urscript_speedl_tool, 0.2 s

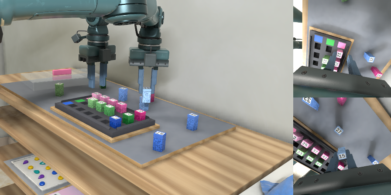R 16 258 940, 0 100 1, 99 0 13, 24. L -141 268 1014, 0 100 0, 68 0 73, 33. Base. Camera 358, 2 29 96, 100 -6 0

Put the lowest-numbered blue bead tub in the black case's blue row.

speedl(in_tool([0.029, -0.208, -0.080, -0.01, 0.01, 0.91]), a=5) # right
rq_move(223) # right
speedl(in_tool([0.127, 0.133, -0.014, -0.01, 0.00, -0.90]), a=5) # left
rq_move(179) # left
set_base([0.000, 0.000, 0.00])
